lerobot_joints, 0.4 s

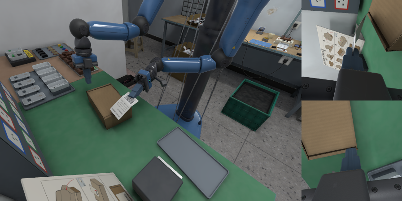R joints -4 31 71 7 -93 -84, 648 -143 142, 14 14 -98, 99 -2 14, 0. L joints -40 -3 89 -76 -62 -9, 538 81 147, 90 36 -24, -26 0 -97, 0. Torso joints 718. Base. Camera 783 471 542, -50 -55 -67, -78 63 6
{"right_j1.pos": -4.4, "right_j2.pos": 31.3, "right_j3.pos": 70.9, "right_j4.pos": 7.4, "right_j5.pos": -93.3, "right_j6.pos": -84.1, "right_grip.pos": 0, "left_j1.pos": -39.9, "left_j2.pos": -2.5, "left_j3.pos": 89.1, "left_j4.pos": -76.0, "left_j5.pos": -61.9, "left_j6.pos": -9.1, "left_grip.pos": 0, "t1.pos": 717.5, "forward.pos": 0.0, "left.pos": 0.0, "turn_left.pos": 0.0}

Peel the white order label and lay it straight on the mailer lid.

{"right_j1.pos": -4.4, "right_j2.pos": 31.3, "right_j3.pos": 70.9, "right_j4.pos": 7.5, "right_j5.pos": -93.3, "right_j6.pos": -84.1, "right_grip.pos": 0, "left_j1.pos": -49.7, "left_j2.pos": 10.5, "left_j3.pos": 72.9, "left_j4.pos": -77.6, "left_j5.pos": -67.7, "left_j6.pos": -3.8, "left_grip.pos": 0, "t1.pos": 717.6, "forward.pos": 0.1, "left.pos": -0.1, "turn_left.pos": 0.0}
